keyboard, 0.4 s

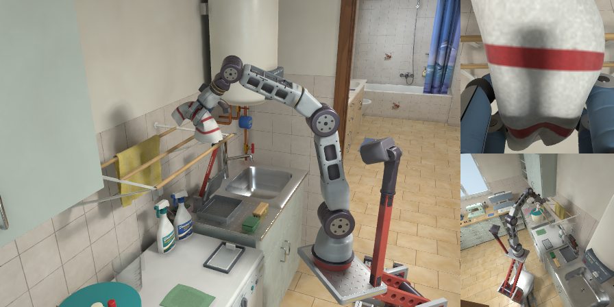R -146 408 1411, -58 77 28, -43 1 -90, 0, tips 20 -3 146, 18 12 147, -18 12 146, -18 -3 147. Base. Camera 1981, -1 37 93, 100 3 0

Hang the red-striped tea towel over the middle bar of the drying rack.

> a63 f21 w30 k1 l1
